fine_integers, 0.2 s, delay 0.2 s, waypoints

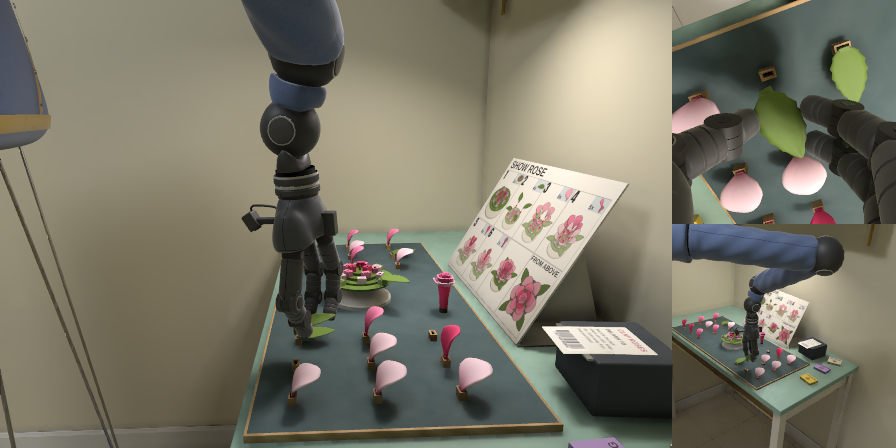R 578 -334 896, 9 2 -100, 61 79 7, 32, tips 0 -30 176, 15 22 178, -15 27 178. Base. Camera 435 -926 1174, 28 93 -23, 96 -30 -2
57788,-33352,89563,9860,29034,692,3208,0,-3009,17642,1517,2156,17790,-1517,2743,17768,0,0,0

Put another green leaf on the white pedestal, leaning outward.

61111,-25798,92650,5288,30209,828,1723,0,-1970,17345,1517,1243,17493,-1517,2072,17585,9,5,7
